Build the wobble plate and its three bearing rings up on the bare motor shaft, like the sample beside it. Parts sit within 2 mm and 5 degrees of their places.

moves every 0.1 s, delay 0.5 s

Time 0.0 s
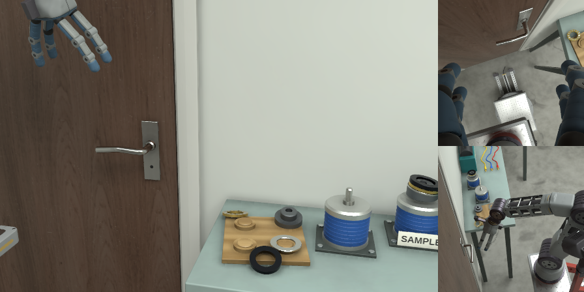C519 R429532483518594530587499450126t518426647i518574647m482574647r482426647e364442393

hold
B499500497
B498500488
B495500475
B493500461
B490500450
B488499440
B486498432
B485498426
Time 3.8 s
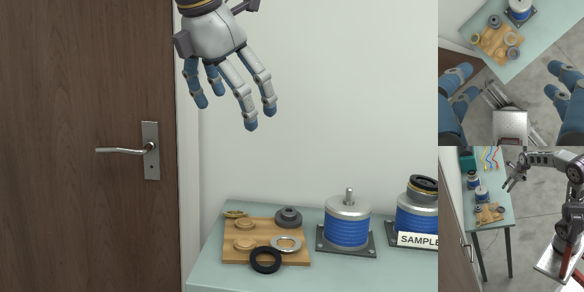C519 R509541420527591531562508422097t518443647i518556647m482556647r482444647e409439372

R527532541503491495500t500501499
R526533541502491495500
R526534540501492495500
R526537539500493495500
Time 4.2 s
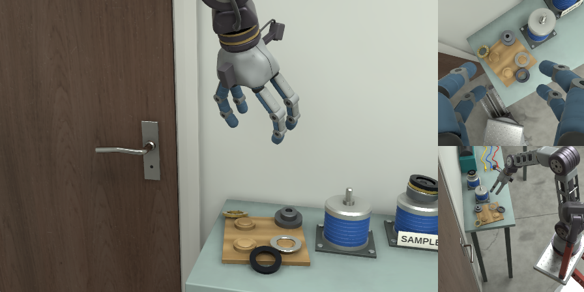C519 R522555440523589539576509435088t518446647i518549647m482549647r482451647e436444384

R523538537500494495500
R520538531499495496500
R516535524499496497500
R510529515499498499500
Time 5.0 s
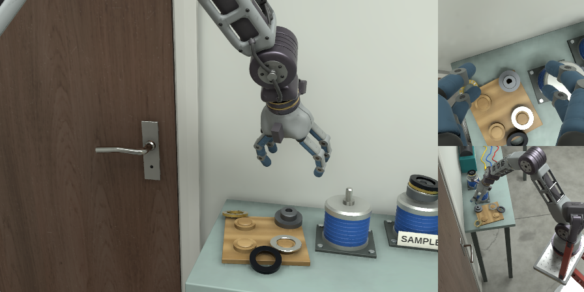C519 R541584470524586545588500452090t518447646i518553646m482553646r482447646e467465407

hold
R497506500
R495513500
R494521500
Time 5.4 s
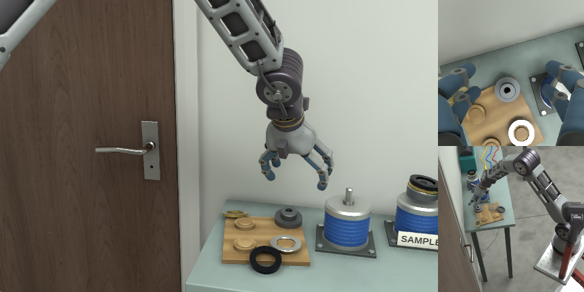C519 R542590472524587544588500453090t518447646i518553646m482553646r482447646e470468409

R494525499
R495525500
R497520500
R499512500
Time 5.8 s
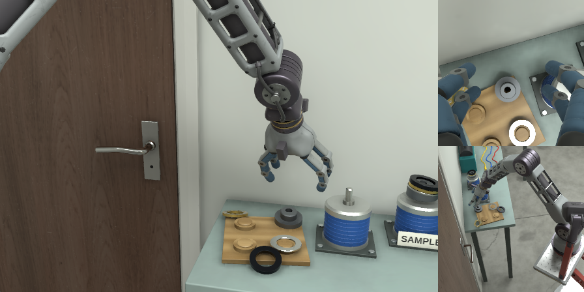C519 R541592472524587544588500453090t518447646i518553646m482553646r482447646e470469410

hold
hold
hold
R500507500t500506500i500496500m500496500r500504500
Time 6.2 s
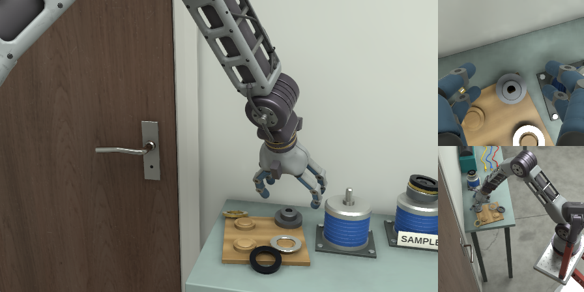C519 R539601472524587544588500453090t518447646i518553646m482553646r482447646e473472412

R501513500t500509500i500493500m500493500r500507500
R501517500t500512500i500490500m500490500r500510500
R501514500t500509500i500489500m500489500r500511500
R500512500i500488500m500488500r500512500
R500508500t500503500i500488500m500488500r500512500
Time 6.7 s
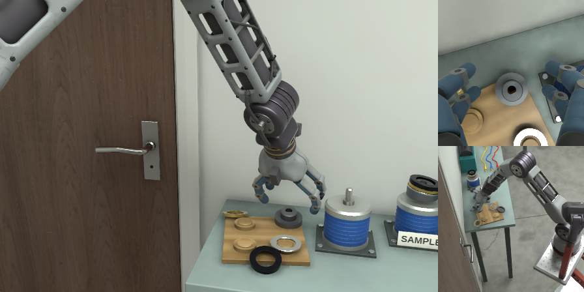C519 R539603472524587544588500453090t518447646i518553646m482553646r482447646e474474413

Rt500505500i500488500m500488500r500512500
Rt500508500i500495500m500499500r500501500
Rt500510500i500495500m500501500r500499500
Rt500504499i500492498m500489498r500510498
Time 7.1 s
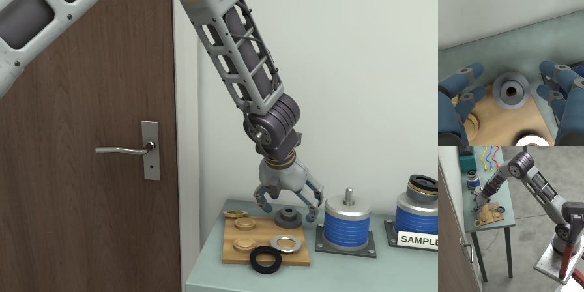C519 R540609472524587544588500453066t518459646i518541646m482541646r482459646e477478415

Rt500511497i500478493m500474493r500525494
Rt500520493i500467486m500461486r500539486
Rt500521493i500470486m500458484r500542484
Rt500510496i500486494m500462486r500538486
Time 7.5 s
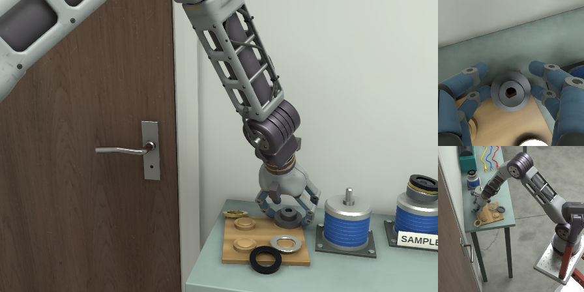C519 R539611472524587544588500453050t518465646i518530646m482535647r482465647e478479415

Rt500485506i500528511m500494500r500507500
Rr500508501
Ri500525509m500492500r500510501
R500501500m500490500r500512500
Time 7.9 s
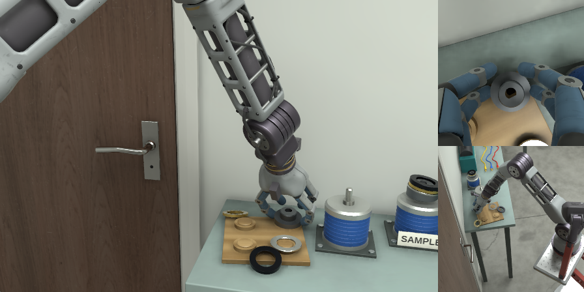C519 R539611472524587544588500453005t518484642i518505638m482533646r482466646e478479415

Rm500488499r500513499
R500502500500500500500m500487498r500514498
Rm500486498r500515498
Rm500484497r500516497
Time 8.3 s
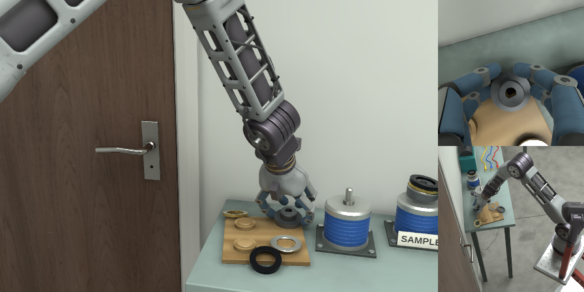C519 R540611472524587544588500453025t518476645i518518644m482534647r482465647e478479415

Rm500483497r500517497
Rm500482497r500518497
R501500500m500481496r500519496
R501491500501500499500m500480495r500520496
R501478500502499497500m500479495r500521495
R501460499503498496500m500478494r500522495
R502448497505496495500m500477494r500523494
R504440495506492493500m500476493r500524494
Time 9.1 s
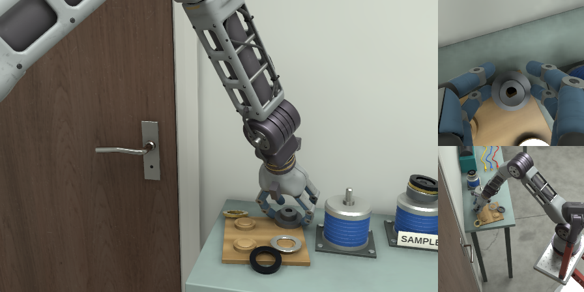C519 R539610472523587544588500453039t518472646i518528647m482534648r482466648e478479415

R507438493507488493500m500475493r500525493
R513440490507479493500m500474493r500526493
R519447486506471493500m500473492r500527492
R522462484503465494500m500472492r500528492
